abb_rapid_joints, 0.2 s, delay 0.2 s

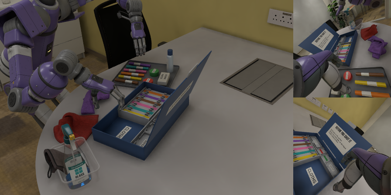R joints 52 42 10 110 53 -92 -5, 522 -346 213, 8 2 -100, 96 26 9, 72, tips 15 3 124, 21 90 126, 4 91 125, -13 91 121. L joints 133 71 -113 122 98 -43 -15, 440 183 182, 0 0 -100, -50 87 0, 73, tips 15 -3 125, 21 -91 125, 4 -91 125, -12 -92 122. Torso joints 399. Base. Camera 966 -1147 847, -28 78 -56, 95 32 -4
T_ROB_R: MoveAbsJ [52.0,41.7,9.7,109.9,52.5,-92.3,-4.7], vmax, fine, tool0;
T_ROB_R: g_MoveTo 72.0;
T_ROB_R: Set_thumb [15.1,3.3,124.4];
T_ROB_R: Set_index [21.4,90.0,125.8];
T_ROB_R: Set_middle [4.1,90.7,125.4];
T_ROB_R: Set_ring [-12.7,91.2,121.5];
T_ROB_L: MoveAbsJ [132.5,71.2,-112.6,121.8,97.7,-43.4,-14.6], vmax, fine, tool0;
T_ROB_L: g_MoveTo 72.5;
T_ROB_L: Set_thumb [14.7,-3.3,124.7];
T_ROB_L: Set_index [20.7,-90.6,125.5];
T_ROB_L: Set_middle [4.0,-91.1,125.2];
T_ROB_L: Set_ring [-12.0,-91.9,121.5];
Set_torso [399.0];
Set_base [0.0,0.0,0.0];

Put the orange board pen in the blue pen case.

T_ROB_R: MoveAbsJ [52.2,41.8,9.4,109.9,52.4,-92.5,-4.6], vmax, fine, tool0;
T_ROB_R: g_MoveTo 71.9;
T_ROB_R: Set_thumb [15.2,3.2,124.4];
T_ROB_R: Set_index [21.4,89.7,125.8];
T_ROB_R: Set_middle [4.2,90.4,125.4];
T_ROB_R: Set_ring [-12.7,90.9,121.4];
T_ROB_L: MoveAbsJ [130.9,71.7,-112.8,121.5,99.2,-42.9,-19.2], vmax, fine, tool0;
T_ROB_L: g_MoveTo 68.1;
T_ROB_L: Set_thumb [14.7,-5.3,124.7];
T_ROB_L: Set_index [20.7,-89.1,125.5];
T_ROB_L: Set_middle [4.0,-89.1,125.2];
T_ROB_L: Set_ring [-13.0,-88.4,121.5];
Set_base [0.1,-0.1,0.0];
